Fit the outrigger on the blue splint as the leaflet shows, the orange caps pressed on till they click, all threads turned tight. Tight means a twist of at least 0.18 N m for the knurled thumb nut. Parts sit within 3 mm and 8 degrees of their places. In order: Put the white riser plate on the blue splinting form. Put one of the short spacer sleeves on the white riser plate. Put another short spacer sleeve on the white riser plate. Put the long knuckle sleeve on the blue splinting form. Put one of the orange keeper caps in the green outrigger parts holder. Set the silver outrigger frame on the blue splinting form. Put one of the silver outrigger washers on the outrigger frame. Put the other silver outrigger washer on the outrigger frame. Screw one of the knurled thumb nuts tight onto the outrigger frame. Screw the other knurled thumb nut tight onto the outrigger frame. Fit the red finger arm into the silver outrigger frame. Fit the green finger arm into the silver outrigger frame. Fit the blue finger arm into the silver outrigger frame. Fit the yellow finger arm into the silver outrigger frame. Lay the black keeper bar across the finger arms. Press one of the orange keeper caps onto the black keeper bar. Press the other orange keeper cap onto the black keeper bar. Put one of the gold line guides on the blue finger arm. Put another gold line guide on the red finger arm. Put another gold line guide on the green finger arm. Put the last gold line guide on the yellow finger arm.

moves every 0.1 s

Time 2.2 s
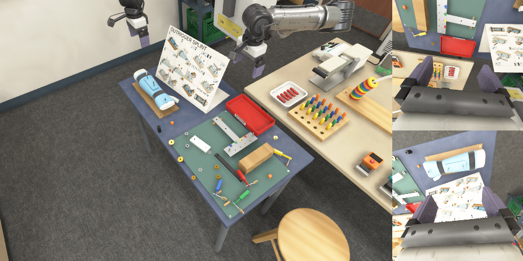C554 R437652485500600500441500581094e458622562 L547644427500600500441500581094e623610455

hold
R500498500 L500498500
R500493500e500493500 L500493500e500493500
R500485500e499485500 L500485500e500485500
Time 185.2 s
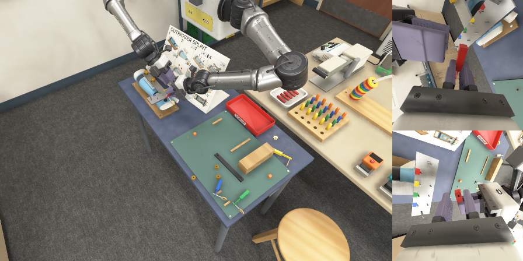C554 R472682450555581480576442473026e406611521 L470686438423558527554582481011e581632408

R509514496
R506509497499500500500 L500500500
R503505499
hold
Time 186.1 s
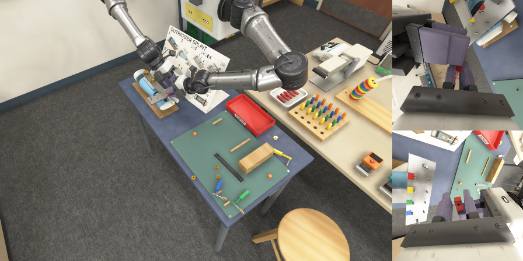C554 R475686449555581480576441473026e408614519 L470686438423558527554582481011e581632408

hold
hold
hold
hold
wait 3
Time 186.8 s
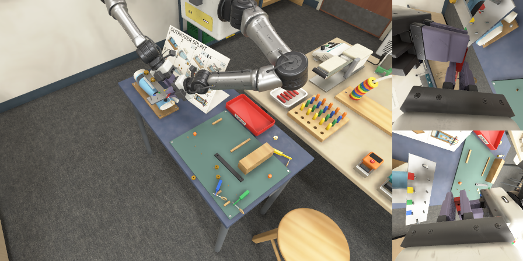C554 R475686449555581480576441473013e408614519 L470686438423558527554582481011e581632408

L500500500500501500515
hold
hold
hold
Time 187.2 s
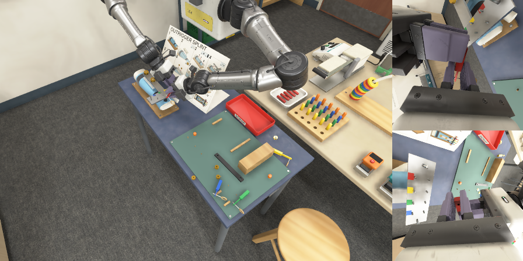C554 R475686449555581480576441473013e408614519 L470686438423558527554582481020e581632408

hold
hold
hold
hold
L508494497
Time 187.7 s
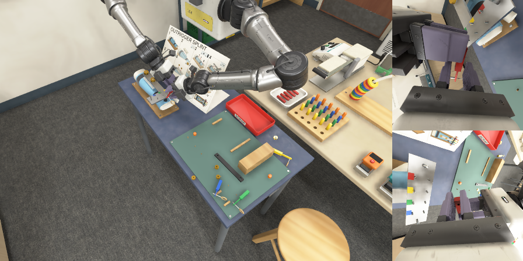C554 R475686449555581480576441473013e408614519 L470686438423558527554582481026e581632408

L516489494500499500500
L521492488499494499500
L521497482499489497500
R499501502501497502500 L520503479499486495500
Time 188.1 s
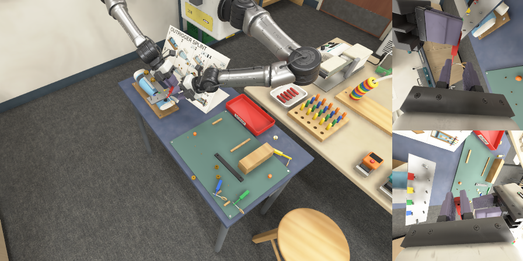C554 R475686449555581480577442473013e408614519 L479683432422560518559580486026e592631413

R498502504501494504500 L518508476499484494500
R497503506502491506500 L518510475499483494500
R496505509502488508500 L518510476499483495500
R497505510502486509500 L517509477500483495500
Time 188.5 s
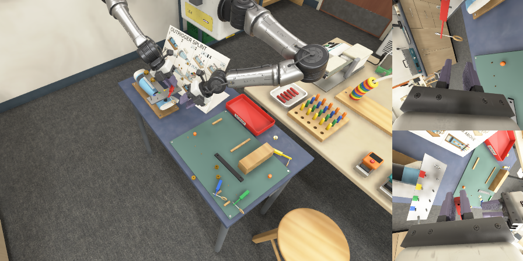C554 R474688452549587490585450485013e409613518 L488687421426567498567575501026e599631417

R496505510502485509500 L517510478501483494500
R495504509501485509500 L518510477501483494500
R496504509501485509500 L518510477501483494500
R496505510500485510500 L518510478501483494500
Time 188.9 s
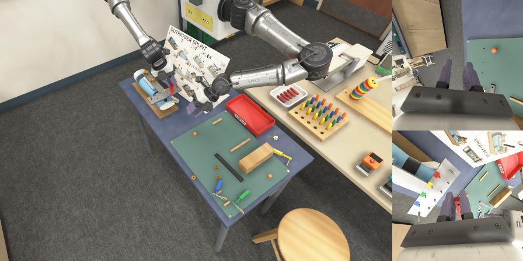C554 R472690456537593501593463505013e412611515 L495692411435573481570568521026e603631420

R495505509499485510500 L518510478501483494500
R495504509499485510500 L518510478502482495500
R496504509499486509500 L518510478503483495500
R496504509498486509500 L518510478503483495500
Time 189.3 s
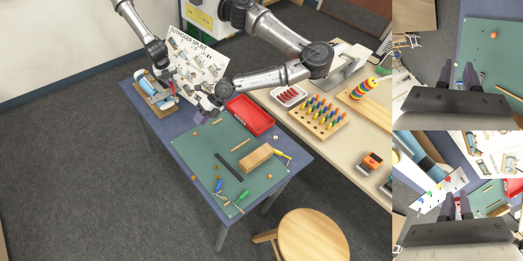C554 R470692460522597506594477526013e416607514 L504696402448579468567561541026e604631421

R495504508497485509500 L518509479503483495500
R495504508497485509500 L518509479503483495500
R495505508497485509500 L519510479504483495500
R496504507496486508500 L518510479504483496500
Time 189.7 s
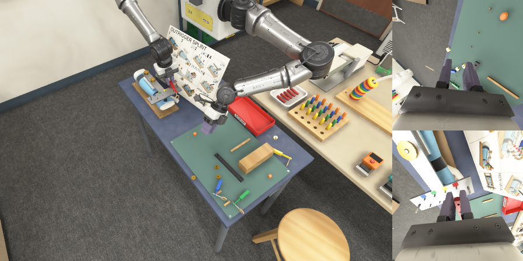C554 R468694464508600504587491548013e419603513 L512700393463584461558554561026e604631421

R496503507496487507500 L518510479504483496500
R497502505497490505500 L518509480504483496500
R498502503498494504500 L518509480505483496500
R499501502499497502500 L518509480505483497500
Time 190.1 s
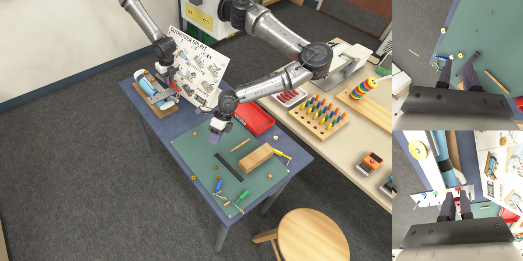C554 R467695466500600500581500559013e421600512 L520705384478589459542546578026e603631420

L518509480505483497500
L518510480505483498500
L518510480505483498500
L519509480505483498500
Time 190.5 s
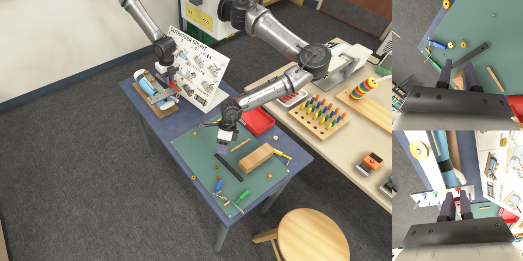C554 R466695466500600500580500560013e421599512 L528709375491592463522539590026e602632419

L518509480506483499500
L517509481506483499500
L518509481505483499500e493499495
L518509481505483500500e493499495
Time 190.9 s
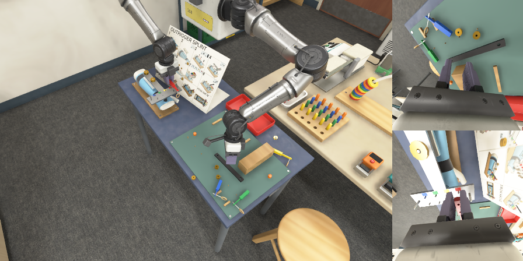C554 R466695466500600500580500560013e421599512 L536713367501595470498530595026e599632418

L517509481506483501500e493499494
L517510481506483501500
L517509481505483501500
L517509481505483501500
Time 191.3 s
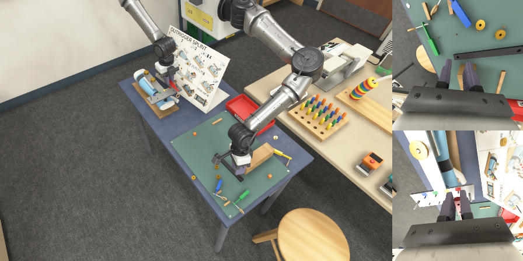C554 R466695466500600500580500560013e421599512 L544717358506598479472522594026e596632415

L516508481505483502500
L516509481505483502500
L516509481505483502500
L516509482505484502500
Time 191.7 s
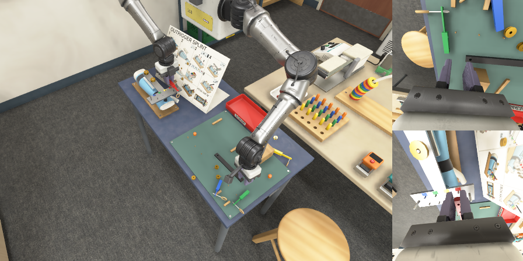C554 R466695466500600500580500560013e421599512 L551721350507599489448513584026e591634413

L514508484504485503500
L511506487503489502500
L508504491502493501500
L503502496501496501500
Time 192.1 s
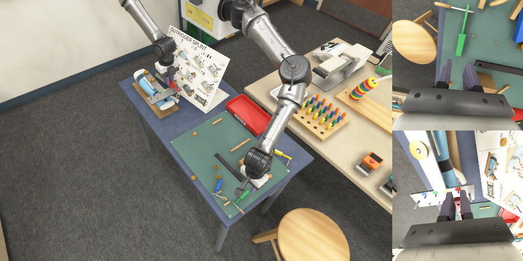C554 R466695466500600500580500560013e421599512 L556724345505600494436508576026e586637411

hold
hold
R500507500e498508499 L500509500497500497500
R500514500e494517498 L500517499496500495500e491502496
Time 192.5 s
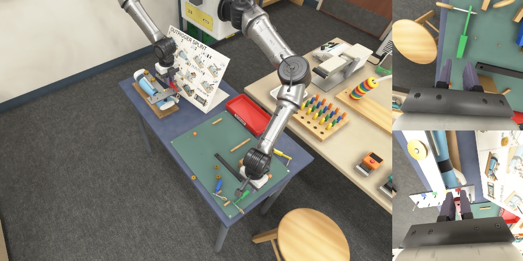C554 R467697465500600500580500560013e421600512 L556726345507599492435511575026e585637411

R500514501e495517498 L500520500497500497500
R500510500 L501518498498500498500
R500509499 L503515499
R500508500 L501509499
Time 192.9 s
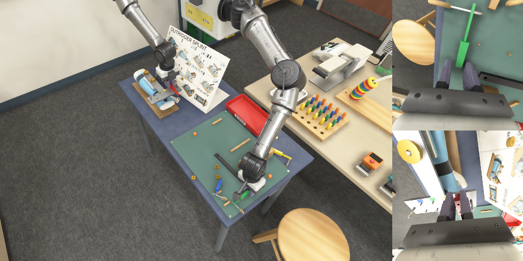C554 R466702466500600500580500560013e419606511 L556733345510599490436515575026e581640409

R500507500e499506499 L500505499
R500506500e497508500
Re496507501
hold
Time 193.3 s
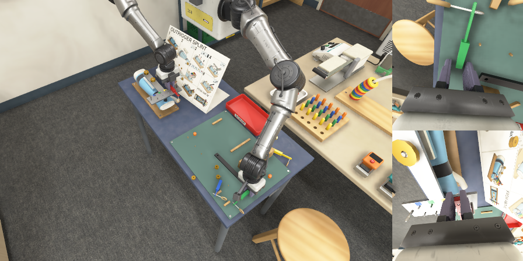C554 R466703466500600500580500560013e418609511 L556734344510599490436514575027e580640409

hold
hold
R500501500500500500510 L499501500499500500473
R500501500500500500507
L500501499500500500500
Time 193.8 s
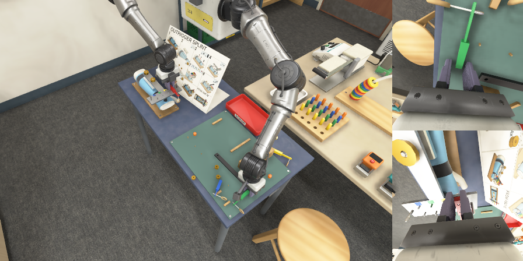C554 R467703466501600500580500560013e418609511 L556734344510599489436515575021e580640409

hold
L500500500
hold
hold
hold
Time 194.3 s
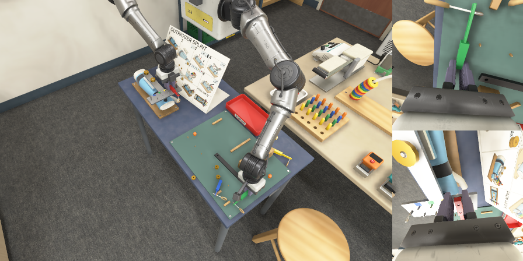C554 R466704466500600500580500560020e418609511 L556734344510599489436515575011e580640409

R500493500500500500506 L500490500
R500486499 L498480502
R499481498500502500500 L492472510502498502500
R499479496501504499500 L484471521505497505500
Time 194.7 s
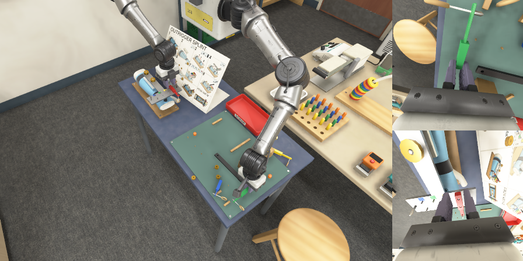C554 R466698465501600500581500559026e418606512 L555727346509599490435513575011e585637410

R498482495503507496500 L477476532508496506500
R498487495504510494500 L472483539509495507500
R497488493503512494500 L469486542509494509500
R497488492503512494500 L469487542509494509500
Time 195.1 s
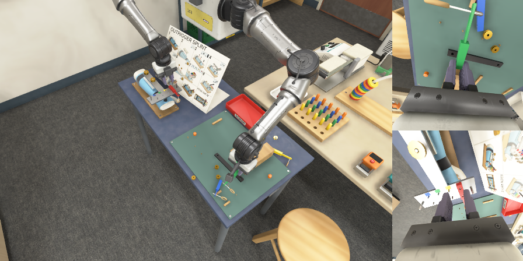C554 R465692463508600504588491547026e415605514 L543718362498600502429497570011e593633414

R497488490503511493500 L469487542509494509500
R497488489503511493500 L468487542509494509500
R497489490502512493500 L468487542509494510500
R497490490502512493500 L468487543509494510500
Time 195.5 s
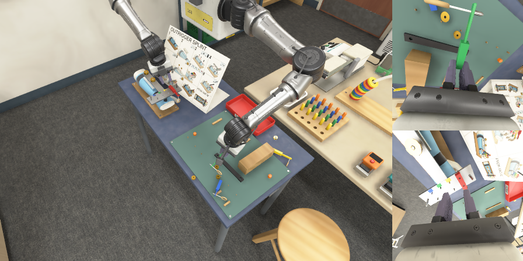C554 R464686458519598506593480530026e412608516 L529712380484598513425479562011e597632416

R497490490502512493500 L468486543509494510500
R497490490501512493500 L469486542508494510500
R497490490501512493500 L469486542508494511500
R497490490501511492500 L468487542508495511500
